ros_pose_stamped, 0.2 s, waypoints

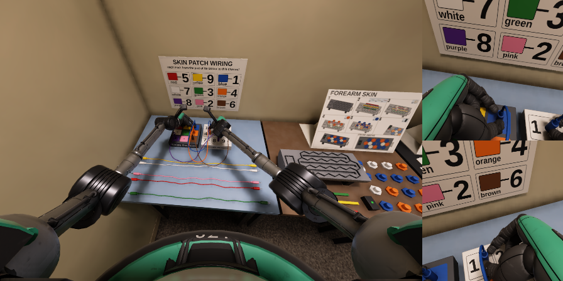R 662 -4 60, 39 49 -78, 77 -63 -1, 5, tips 15 33 124, 16 60 126, 7 45 63, -10 43 56, -22 41 51. L 672 103 60, 19 -62 -76, -94 -34 4, 4, tips 16 -33 124, 16 -60 126, 6 -45 63, -10 -43 56, -22 -42 51. Base. Head 0 49. Camera 90 0 618, 64 0 -77, 0 -100 0
right_pose: {position: {x: 0.6622, y: -0.0040, z: 0.0597}, orientation: {x: -0.853, y: -0.403, z: -0.297, w: 0.147}}
right_gripper: {position: 0.0048}
right_thumb: {thumb_x: 0.0154, thumb_y: 0.0327, thumb_z: 0.1243}
right_index: {index_x: 0.0157, index_y: 0.0600, index_z: 0.1258}
right_middle: {middle_x: 0.0068, middle_y: 0.0450, middle_z: 0.0634}
right_ring: {ring_x: -0.0097, ring_y: 0.0425, ring_z: 0.0563}
right_little: {little_x: -0.0220, little_y: 0.0414, little_z: 0.0511}
left_pose: {position: {x: 0.6720, y: 0.1035, z: 0.0603}, orientation: {x: 0.773, y: -0.533, z: 0.270, w: 0.213}}
left_gripper: {position: 0.0043}
left_thumb: {thumb_x: 0.0162, thumb_y: -0.0332, thumb_z: 0.1240}
left_index: {index_x: 0.0164, index_y: -0.0604, index_z: 0.1255}
left_middle: {middle_x: 0.0063, middle_y: -0.0447, middle_z: 0.0632}
left_ring: {ring_x: -0.0098, ring_y: -0.0433, ring_z: 0.0563}
left_little: {little_x: -0.0223, little_y: -0.0420, little_z: 0.0512}
base: {forward: 0.0000, left: 0.0000, turn_left: 0.000}
head: {pan: 0.002, tilt: 0.849}

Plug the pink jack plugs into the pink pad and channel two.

right_pose: {position: {x: 0.6534, y: -0.0129, z: 0.0783}, orientation: {x: -0.853, y: -0.402, z: -0.297, w: 0.147}}
right_gripper: {position: 0.0091}
right_thumb: {thumb_x: 0.0154, thumb_y: 0.0307, thumb_z: 0.1243}
right_index: {index_x: 0.0157, index_y: 0.0630, index_z: 0.1258}
right_middle: {middle_x: 0.0068, middle_y: 0.0440, middle_z: 0.0694}
right_ring: {ring_x: -0.0098, ring_y: 0.0408, ring_z: 0.0601}
right_little: {little_x: -0.0210, little_y: 0.0394, little_z: 0.0561}
left_pose: {position: {x: 0.6661, y: 0.1125, z: 0.0769}, orientation: {x: 0.772, y: -0.534, z: 0.270, w: 0.214}}
left_gripper: {position: 0.0073}
left_thumb: {thumb_x: 0.0162, thumb_y: -0.0313, thumb_z: 0.1241}
left_index: {index_x: 0.0163, index_y: -0.0627, index_z: 0.1256}
left_middle: {middle_x: 0.0063, middle_y: -0.0446, middle_z: 0.0652}
left_ring: {ring_x: -0.0098, ring_y: -0.0413, ring_z: 0.0593}
left_little: {little_x: -0.0213, little_y: -0.0400, little_z: 0.0532}
base: {forward: -0.0001, left: 0.0000, turn_left: 0.000}
head: {pan: 0.001, tilt: 0.848}
